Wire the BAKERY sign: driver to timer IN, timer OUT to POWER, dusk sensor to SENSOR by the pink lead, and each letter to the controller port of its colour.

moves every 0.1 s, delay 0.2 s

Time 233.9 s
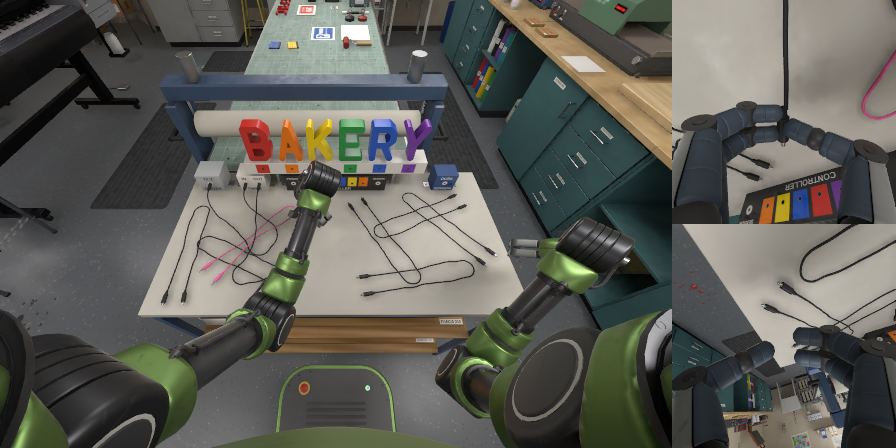C555 R623649332488587548402481509017t500483629i512517631m488516630e572657260 L484668373511599500420509559002t500508625i512490630m488489631e465647289 E500555

L458513549494465495500
L471515540496475496500
L484512525498486498500
hold
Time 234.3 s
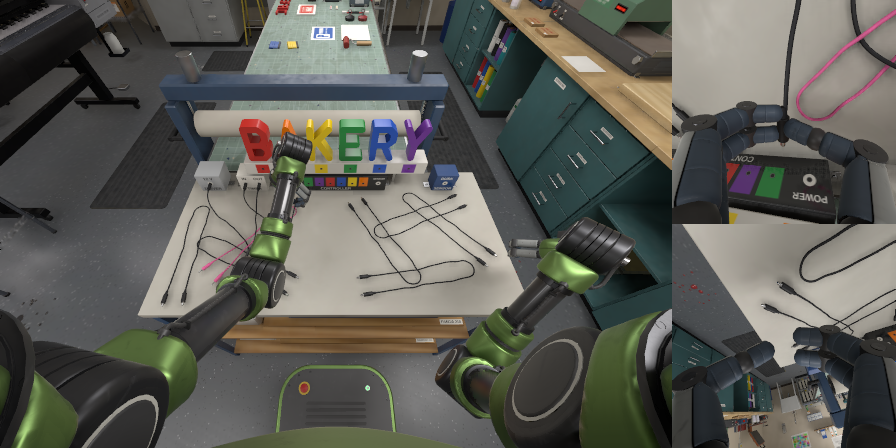C555 R623648331488587548402481509017t500483629i512517631m488516630e572657260 L468670390520598497403520515002t500508625i512490630m488489631e459635306 E500555

hold
hold
L499500499501500500500
hold
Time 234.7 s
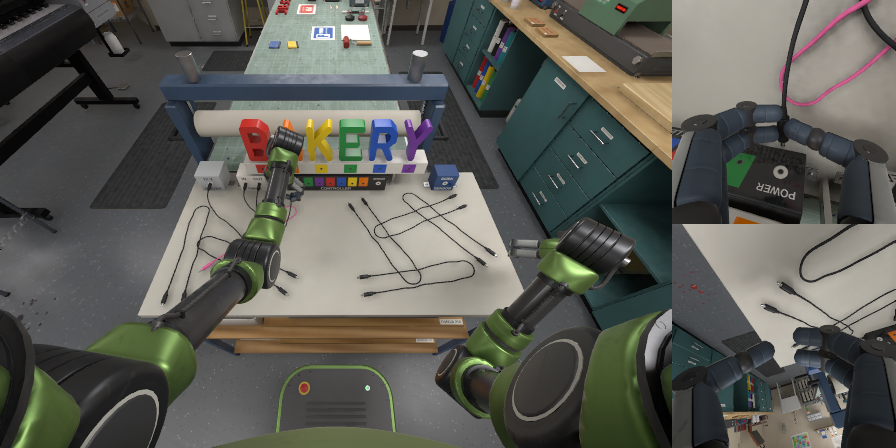C555 R623648331488587548402481509017t500483629i512517631m488516630e572657260 L464673396522598498402522503002t500508625i512490630m488489631e458630312 E500555

hold
L500499499
L500499500
L500500507503501500500
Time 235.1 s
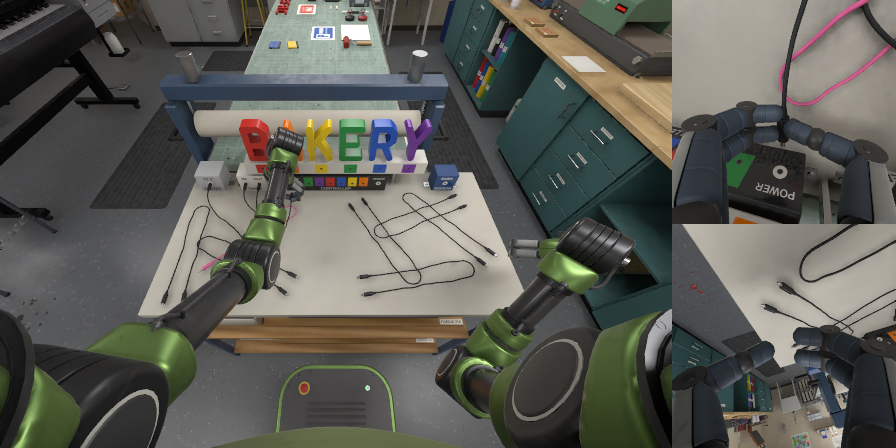C555 R623648331488587548402481509017t500483629i512517631m488516630e572657260 L464673396522598499402522503002t500508625i512490630m488489631e458630312 E500555

L500500516506502500500
L500501522507503500500
L499501523507503500500
L499501519
L499500515
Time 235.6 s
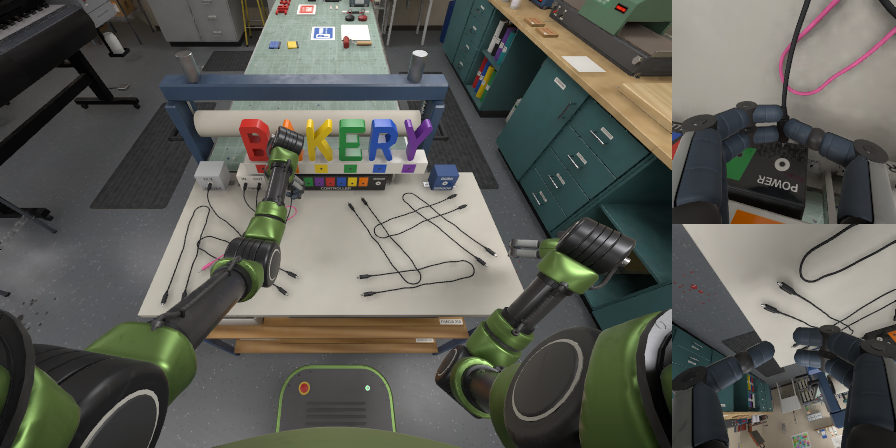C555 R623648331488587548402481509017t500483629i512517631m488516630e572657260 L464674400521598502402521505002t500508625i512490630m488489631e458629313 E500555

L499499511
L499498509
L499498508
L499498508
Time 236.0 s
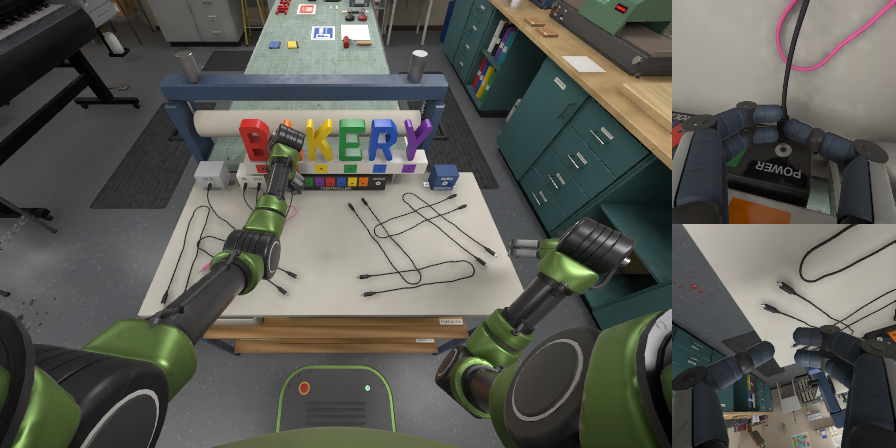C555 R623648331488587548402481509017t500483629i512517631m488516630e572657260 L464674406521598506403521508002t500508625i512490630m488489631e458625316 E500555

L500497508
L499497508
L499497507
hold
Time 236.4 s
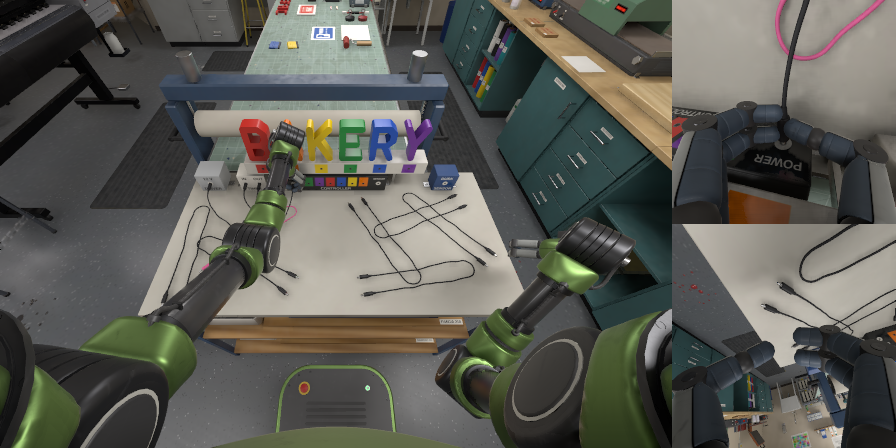C555 R623648331488587548402481509017t500483629i512517631m488516630e572657260 L464674408521598505403521508001t500509626i512490630m488490631e458622318 E500555

L499497506
hold
hold
hold
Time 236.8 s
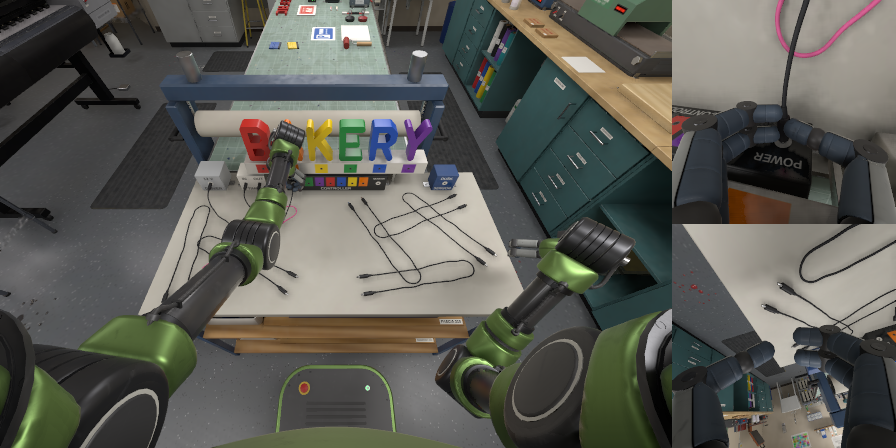C555 R623648332488587548402481509017t500483629i512517631m488516630e572657261 L464674409521598505403521508001t500509626i512490630m488490630e458621320 E500555

hold
hold
L500498500
L500498498t500483488i500516489
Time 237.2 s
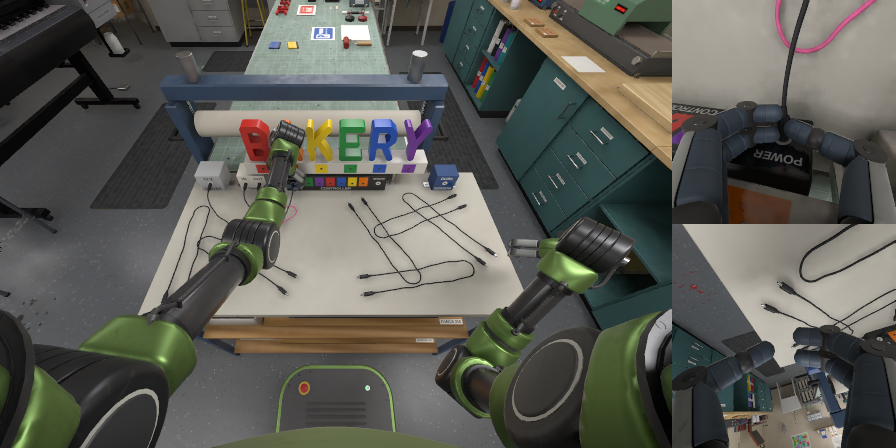C555 R623648332488587548402481509017t500483629i512517631m488516630e572657261 L464674410521598506403521508001t500509626i512490630m488490631e458621320 E500555

Lt500488492i500511492m500512492
Lt500499499i500501497m500502497
L499499498t500508504i500494500m500494500
L499499498t500509504i500493500m500493500
